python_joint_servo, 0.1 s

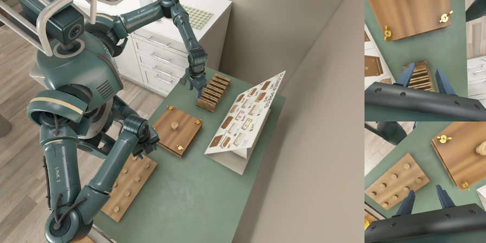R joints 76 66 -74 140 -92 96 120, 298 -225 974, 0 0 -100, 73 68 0, 54. L joints 105 30 -110 98 101 -76 -78, 463 112 971, 0 0 -100, -61 79 0, 54. Torso joints 405. Base. Camera 478 -495 1680, -7 52 -85, 99 12 -1
right.servo_j([1.319, 1.152, -1.287, 2.439, -1.599, 1.680, 2.090])
right.gripper.move(0.054)
left.servo_j([1.832, 0.528, -1.914, 1.716, 1.771, -1.331, -1.355])
left.gripper.move(0.054)
torso.move(0.405)
base.move(0.000, 0.000, 0.000)

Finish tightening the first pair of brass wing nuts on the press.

right.servo_j([1.301, 1.269, -1.269, 2.414, -1.593, 1.657, 2.047])
left.servo_j([1.841, 0.626, -1.923, 1.779, 1.748, -1.343, -1.376])
